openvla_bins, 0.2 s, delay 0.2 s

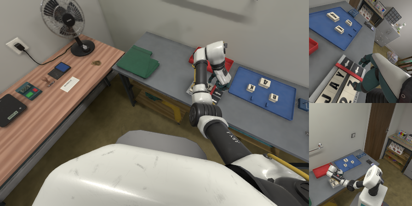R 363 -110 687, -5 41 91, 82 54 -20, 60, tips 15 11 124, 24 87 125, 6 86 125, -10 40 66, -22 39 59. Base. Head 10 62. Camera 683, -1 -45 -90

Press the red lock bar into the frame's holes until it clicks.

128 127 128 128 128 128 150 128 128 128 128 128 128 128 128 128 128 128 128 128 128 128 128 128 128 128 128
